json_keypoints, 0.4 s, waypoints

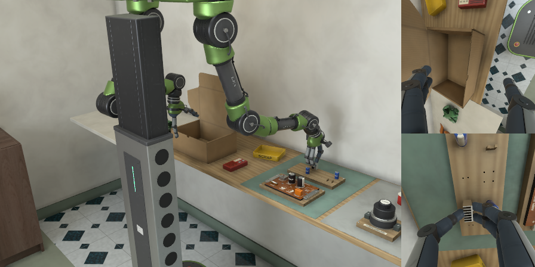R 595 -296 878, 0 0 -100, -100 -2 0, 12, tips 0 -15 145, 12 14 146, -12 14 146. L 264 229 1023, 49 3 -87, -87 -4 -50, 126, tips 0 75 145, 12 -74 147, -12 -74 147. Base. Camera -881 -1315 1721, 58 73 -36, 77 -64 -5
{"right": {"points": [594.6, -295.9, 998.3, 610.7, -295.2, 878.3, 579.1, -295.8, 878.2], "thumb": [0.0, -14.7, 144.5], "index": [11.5, 14.3, 146.4], "middle": [-11.5, 13.7, 146.3]}, "left": {"points": [204.9, 225.9, 1127.1, 200.8, 225.9, 986.6, 327.6, 231.9, 1059.0], "thumb": [0.0, 75.2, 145.4], "index": [11.5, -74.1, 146.5], "middle": [-11.5, -74.1, 146.5]}, "base": [0.0, 0.0, 0.000]}

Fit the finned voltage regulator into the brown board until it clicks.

{"right": {"points": [533.2, -332.4, 1054.7, 542.4, -332.4, 934.6, 522.4, -332.6, 934.7], "thumb": [0.0, -7.0, 141.9], "index": [11.5, 8.2, 143.7], "middle": [-11.5, 6.0, 144.2]}, "left": {"points": [204.4, 226.0, 1127.0, 200.6, 225.9, 986.6, 327.3, 232.0, 1059.1]}}
